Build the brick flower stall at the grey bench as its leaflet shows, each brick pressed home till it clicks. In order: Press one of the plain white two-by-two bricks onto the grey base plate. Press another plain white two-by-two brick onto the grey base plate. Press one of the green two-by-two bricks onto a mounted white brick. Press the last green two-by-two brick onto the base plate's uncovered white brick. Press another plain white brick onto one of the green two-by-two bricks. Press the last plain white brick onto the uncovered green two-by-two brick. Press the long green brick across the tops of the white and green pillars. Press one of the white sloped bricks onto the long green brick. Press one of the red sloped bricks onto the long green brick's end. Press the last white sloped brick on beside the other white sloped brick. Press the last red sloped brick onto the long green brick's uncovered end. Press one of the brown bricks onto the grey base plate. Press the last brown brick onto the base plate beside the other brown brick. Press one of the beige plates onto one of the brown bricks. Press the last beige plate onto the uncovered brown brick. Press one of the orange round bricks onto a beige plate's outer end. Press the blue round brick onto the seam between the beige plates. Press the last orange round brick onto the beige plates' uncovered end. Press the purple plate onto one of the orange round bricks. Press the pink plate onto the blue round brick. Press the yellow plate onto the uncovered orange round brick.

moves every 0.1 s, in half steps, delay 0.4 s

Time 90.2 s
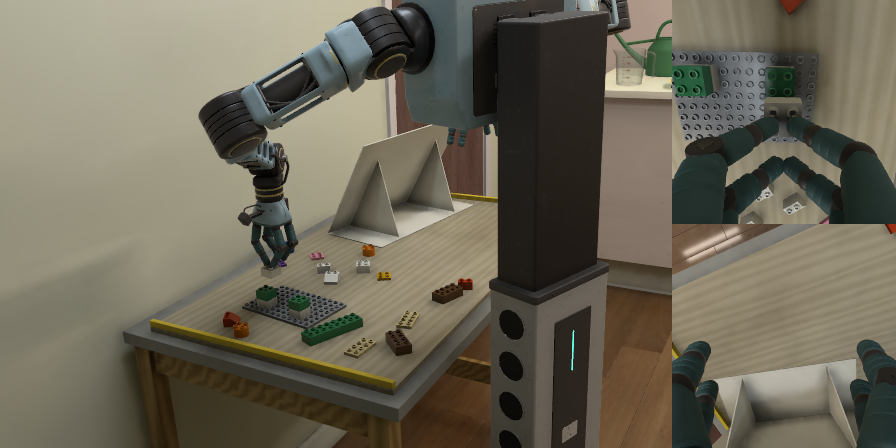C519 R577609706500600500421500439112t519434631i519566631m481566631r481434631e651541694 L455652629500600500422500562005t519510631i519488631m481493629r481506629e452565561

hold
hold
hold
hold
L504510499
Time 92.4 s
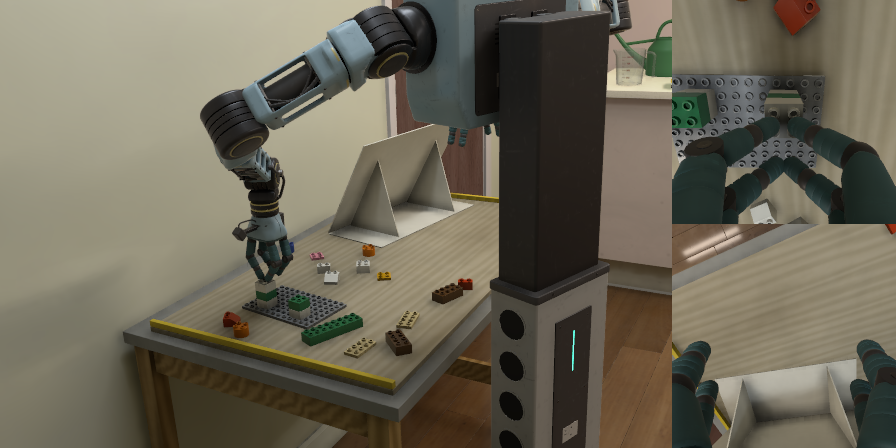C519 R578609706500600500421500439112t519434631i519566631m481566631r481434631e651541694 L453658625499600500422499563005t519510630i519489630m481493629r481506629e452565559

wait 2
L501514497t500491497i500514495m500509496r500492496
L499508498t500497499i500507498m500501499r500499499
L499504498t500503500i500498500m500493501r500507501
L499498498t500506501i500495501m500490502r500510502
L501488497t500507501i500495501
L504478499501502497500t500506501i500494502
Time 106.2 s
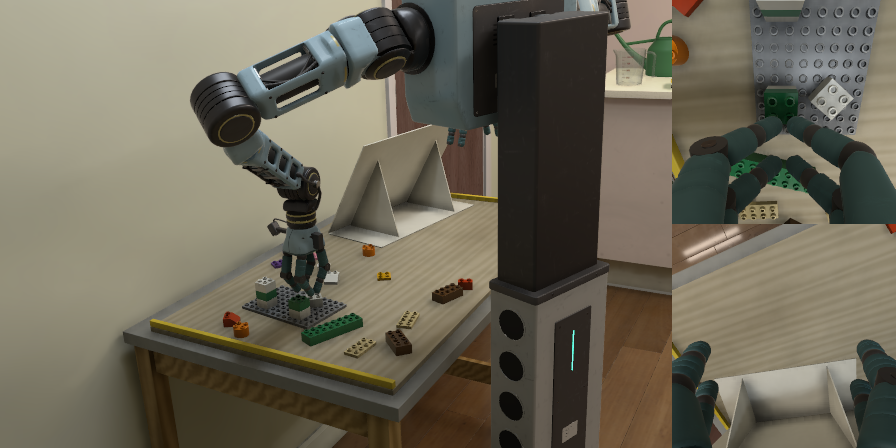C519 R577609706500600500421500439112t519434631i519566631m481566631r481434631e651541694 L473658603499600500564500577003t519510631i519491631m481491631r481510631e452556547

L501518497
L503514497
L503510497
hold
hold
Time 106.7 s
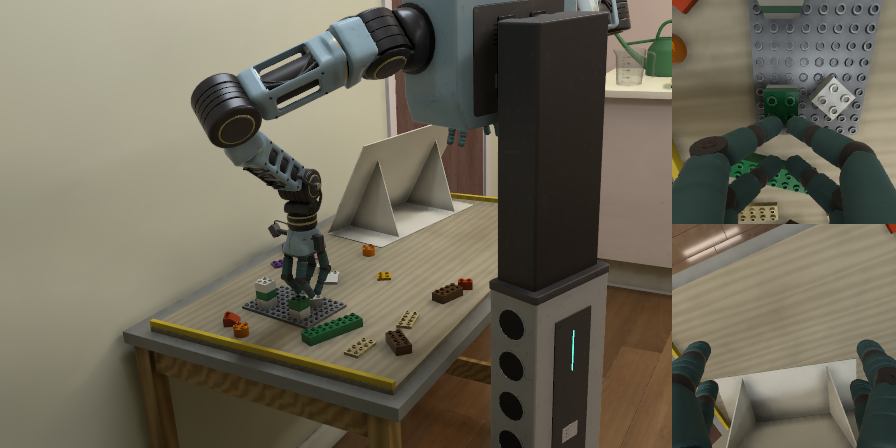C519 R577609706500600500421500439112t519434631i519566631m481566631r481434631e651541694 L474660603499600500564500577003t519510631i519491631m481491631r481510631e452557548

hold
L501488497t500505500i500494500m500494500r500506500
L502478499500498500500t500506500i500493500m500493500
L503476503500488500500
L505480509500478500500r500503500
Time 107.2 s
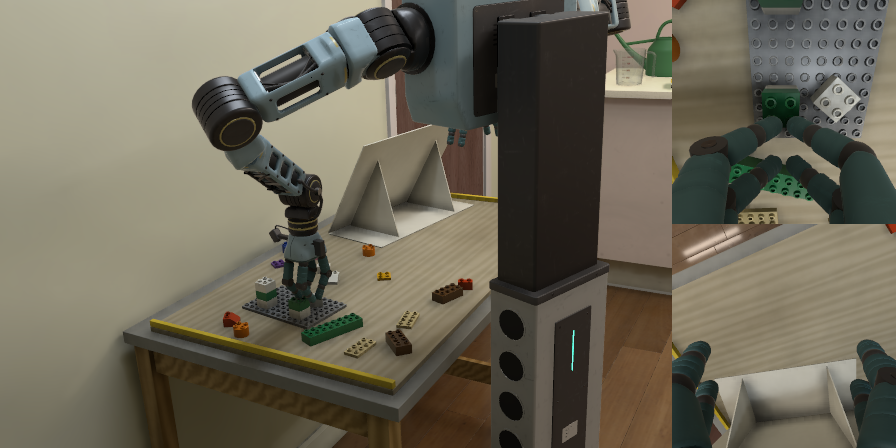C519 R577609706500600500421500439112t519434631i519566631m481566631r481434631e651541694 L474662603499600500564500577003t519510631i519491631m481491631r481510631e452558549

L508486516500468500500
L511492524500460500500
L513496531500456500500
L515500535500454500500
L515502537500454500500
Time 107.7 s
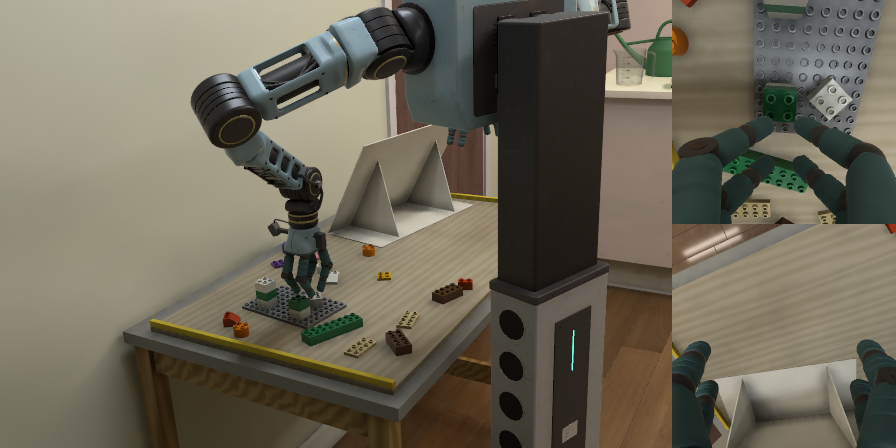C519 R577609706500600500421500439112t519434631i519566631m481566631r481434631e651541694 L475658604499600500557500582015t519516631i519484631m481484631r481515631e452556548

L518504538502454499500
L517506534502454499500
L515506531500454500500
L511504526500454500500e501516525
L510504522500456500500
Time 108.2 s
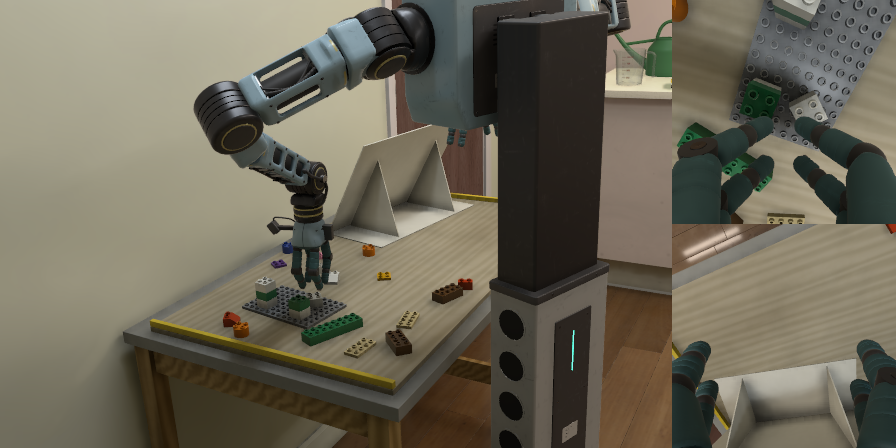C519 R577609706500600500421500439112t519434631i519566631m481566631r481434631e651541694 L477658611500600500528501596015t519516631i519484631m481484631r481516631e452560552

L506502517502460499500
L506502511500466500500
L504500505501476502500
hold
hold
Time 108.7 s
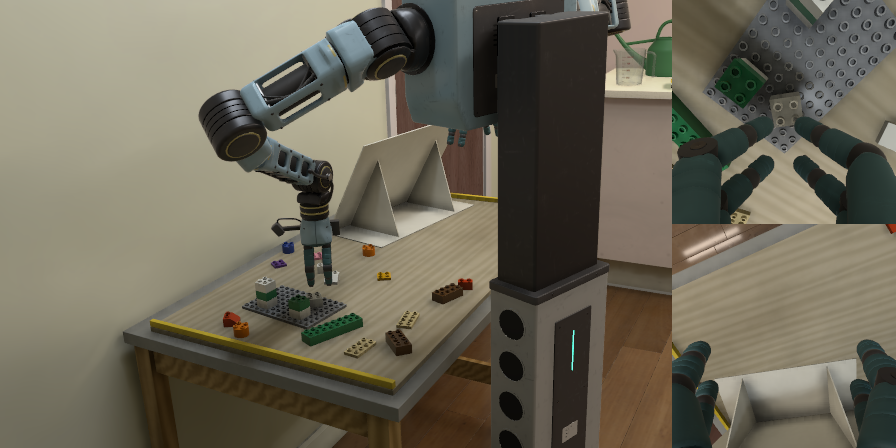C519 R577609706500600500421500439112t519434631i519566631m481566631r481434631e651541694 L480659617500600500494500600015t519516631i519484631m481484631r481516631e452564558

hold
hold
L501508497
L501518496501500497500
L501526496
L499528496
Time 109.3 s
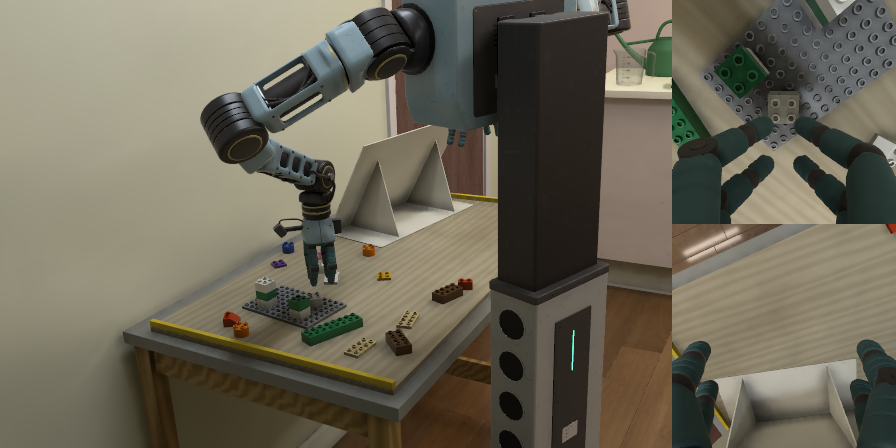C519 R577609706500600500421500439112t519434631i519566631m481566631r481434631e651541694 L481659618499600500481500598015t519516631i519484631m481484631r481516631e453566559

L499526498
L499522498t500494500i500504500m500505500r500495500
L502516499
L502512499t500494500i500504500m500505500r500495500
Lt500494500i500504500m500505500r500494500
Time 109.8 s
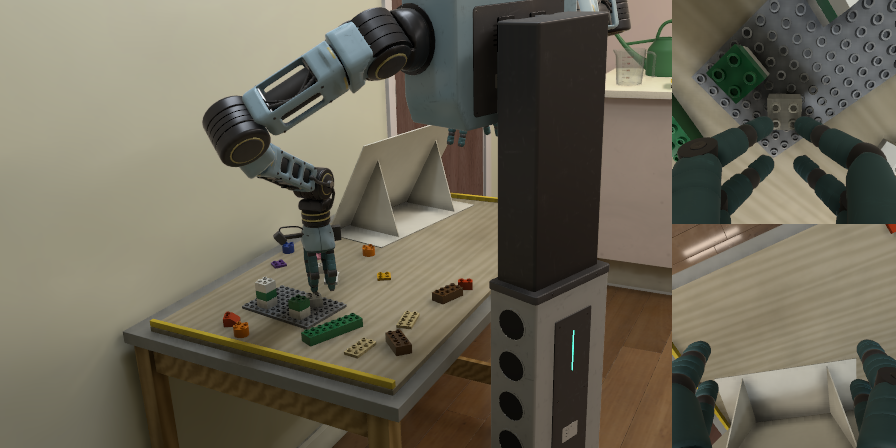C519 R577609706500600500421500439112t519434631i519566631m481566631r481434631e651541694 L480664618501600500481500598015t519516631i519484631m481484631r481516631e453567559

Lt500496500i500504500m500505500r500495500
Lt500500499i500499500m500505500r500494500
L501500496t500497498i500502499m500501499r500499499
L501490496t500489495i500514494m500512494r500487494
L501478496500502500500t500481490i500526486m500524485r500476485
